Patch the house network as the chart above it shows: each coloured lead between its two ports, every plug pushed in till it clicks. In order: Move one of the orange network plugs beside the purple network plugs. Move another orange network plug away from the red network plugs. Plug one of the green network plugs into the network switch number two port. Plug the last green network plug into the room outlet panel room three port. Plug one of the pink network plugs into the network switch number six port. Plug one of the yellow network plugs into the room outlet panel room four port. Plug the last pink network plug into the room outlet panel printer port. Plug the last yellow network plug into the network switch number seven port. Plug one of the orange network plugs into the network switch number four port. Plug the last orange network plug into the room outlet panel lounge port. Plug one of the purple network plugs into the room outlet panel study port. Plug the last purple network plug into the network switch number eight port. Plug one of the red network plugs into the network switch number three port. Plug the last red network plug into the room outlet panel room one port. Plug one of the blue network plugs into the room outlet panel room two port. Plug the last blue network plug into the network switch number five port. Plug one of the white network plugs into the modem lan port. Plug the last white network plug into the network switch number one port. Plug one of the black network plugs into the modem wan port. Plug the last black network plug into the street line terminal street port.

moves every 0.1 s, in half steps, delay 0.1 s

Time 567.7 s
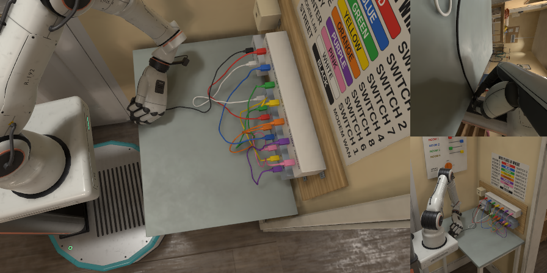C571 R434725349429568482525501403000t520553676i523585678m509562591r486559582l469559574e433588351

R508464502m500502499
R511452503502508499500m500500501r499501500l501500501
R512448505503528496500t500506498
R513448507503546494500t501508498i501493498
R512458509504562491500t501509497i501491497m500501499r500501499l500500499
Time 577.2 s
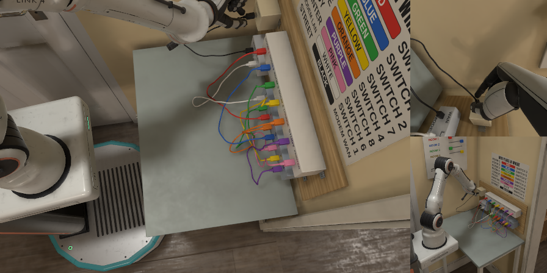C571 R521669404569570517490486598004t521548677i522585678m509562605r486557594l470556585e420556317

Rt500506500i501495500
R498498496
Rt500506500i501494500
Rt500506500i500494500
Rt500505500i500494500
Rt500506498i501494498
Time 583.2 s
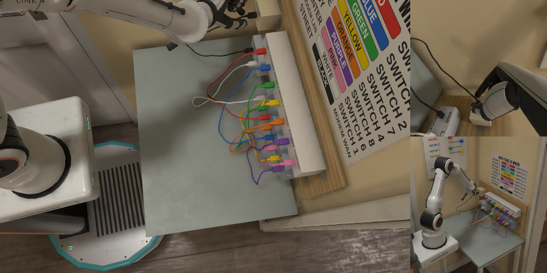C571 R521669404570570517490486598005t521548677i522585678m509562605r486557593l470555585e420556317

R494490497
R487482493
R474468487
R466460475
R472456452497500499500
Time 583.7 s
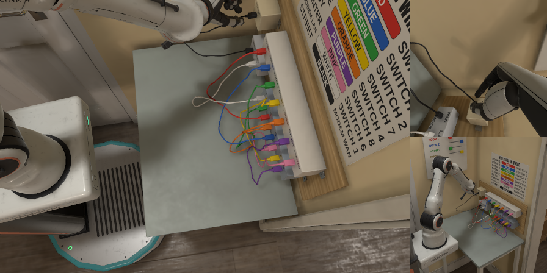C571 R517664403570569517490486598005t521548677i522585678m509562605r486557593l470555585e417554315

R483464427493498499500
R500476409491498500500
R514486399490498499500
R519492396490498499500
R521494395490498499500
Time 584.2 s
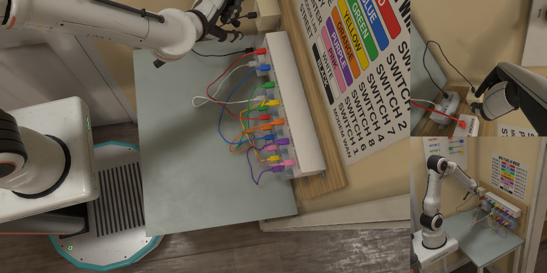C571 R516657381571569515487492599005t521548677i522585678m509562605r486557593l470555585e406548304

R526500397490498499500
R532506408490500499500
R536518440492500498500
R538528470
R533526489
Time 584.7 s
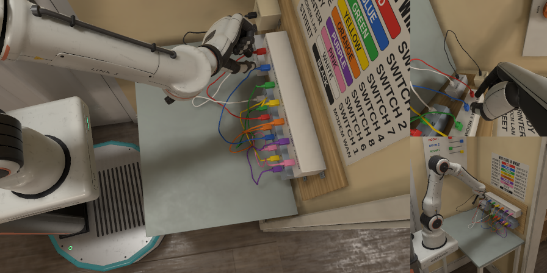C571 R524659359572568512485499599005t521548677i522585678m509562605r486557593l470555585e407548298

R520516496
R506504499
hold
hold
hold
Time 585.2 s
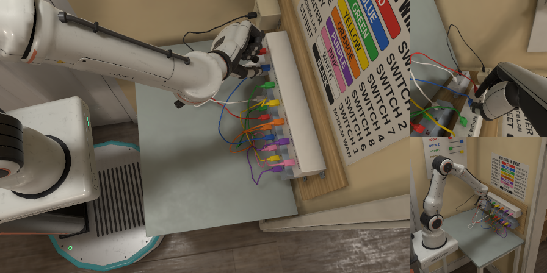C571 R528662358572568511485500599005t521548677i522585678m509562605r486557593l470555585e413550300

R500504500
R502510499
R502514499
R502512499
R500512500
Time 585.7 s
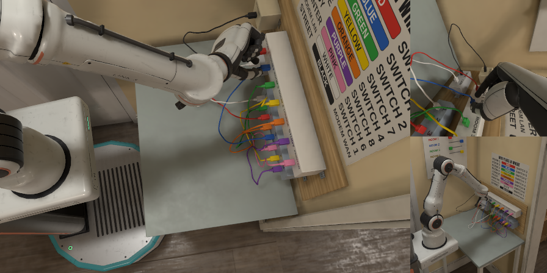C571 R528665358572568511486500599005t521548677i522585678m509562605r486557593l470555585e414550300

R500512500
R500512500500502500500
R500512500
hold
R499500498
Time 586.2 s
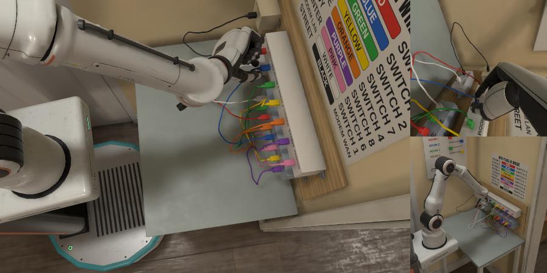C571 R529669359572568510486500599005t521548677i522585678m509562605r486557593l470555585e417551301

hold
Rt500503500i500498500
Rt500505500i500496500
Rt500505500i500496500
Rt500505500i500496500
Rt500505500i500496500
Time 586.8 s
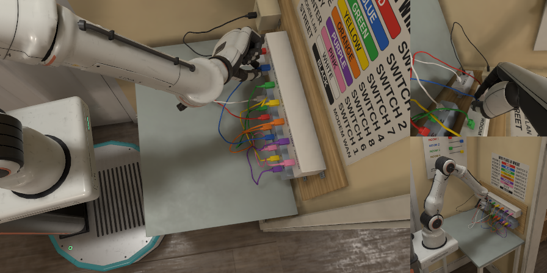C571 R529669359572568510486500599000t521552677i523581678m509562605r486557593l470555585e417551301

Rt500505500i501495500
Rt500503500i500499500
Rt501509497i502491497m500500499r500500499l500500498
Rt502518494i503482494m500500495r500500496l501500496
Rt502525491i504475491
Rt502524491m500500495r500500496l501501496
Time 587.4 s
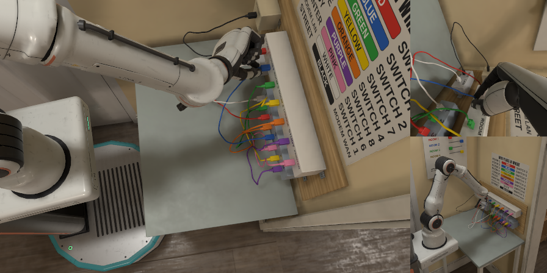C571 R529669359572568510486500599000t522556677i523579678m509562603r486557592l470555583e417551301

R502498499m500500496r500500496l501501496
R506498499t502525491m500500496r500501496
R508496498m500500496r500501496l501501497
R511496499m500500496r500501496l500501497
R511496499m500500496r500501496l500501497
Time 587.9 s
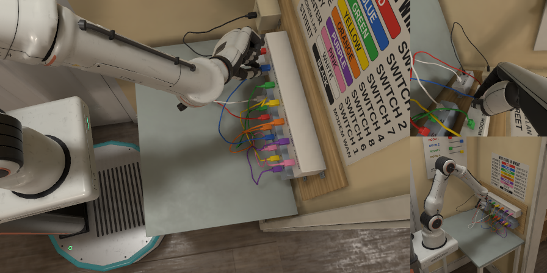C571 R529669359572568510486500599000t522556677i523577679m509562596r486557586l470557578e417551301

Rm500500496r500501496l500501497
Rm500501496l500501497
Rr499502498l500501498
hold
hold
